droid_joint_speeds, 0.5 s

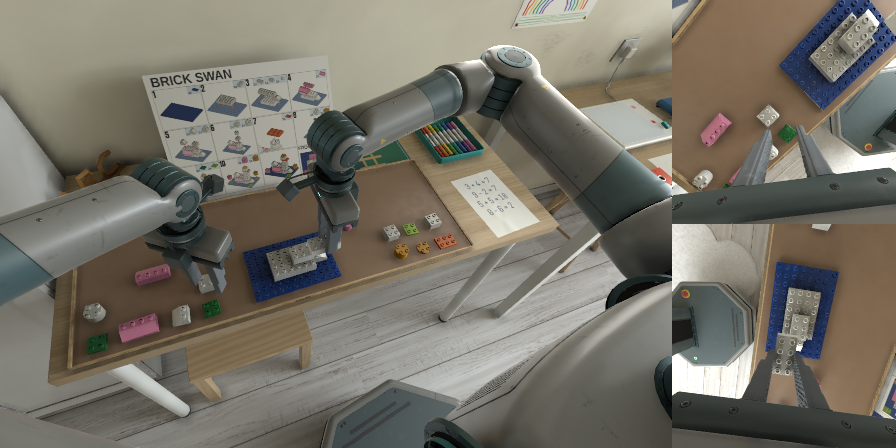R joints 95 12 -93 107 -86 87 13, 506 34 109, -1 -1 -100, 99 -14 -1, 30. L joints 113 51 -122 118 96 -71 16, 538 278 88, 0 -1 -100, -71 -70 0, 41. Torso joints 577. Camera 167 268 713, 49 -36 -80, -50 -86 8

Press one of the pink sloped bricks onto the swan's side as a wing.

[-0.08, -0.35, -0.04, -0.52, -0.05, -0.04, -0.17, 0.85, -0.02, 0.42, -0.03, -0.21, -0.07, -0.10, 0.46, 0.39, -0.001]
